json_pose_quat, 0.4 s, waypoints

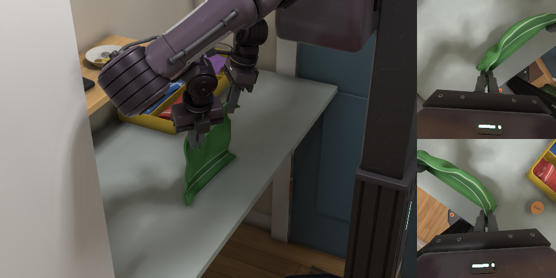R 314 -54 175, 20 18 -96, 67 -74 0, 6. L 312 125 176, 20 -18 -96, -67 -74 0, 5. Base. Camera -323 1167 995, 42 -72 -55, -88 -48 -3
{"right": {"position": [0.314, -0.054, 0.175], "rotation": [0.047, -0.924, -0.357, -0.125], "gripper": 0.006}, "left": {"position": [0.312, 0.125, 0.176], "rotation": [0.051, 0.925, -0.356, 0.125], "gripper": 0.005}, "base": [0.000, 0.000, 0.000]}

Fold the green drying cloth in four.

{"right": {"position": [0.343, -0.054, 0.149], "rotation": [0.051, -0.924, -0.356, -0.132]}, "left": {"position": [0.341, 0.126, 0.150], "rotation": [0.052, 0.924, -0.356, 0.131]}}
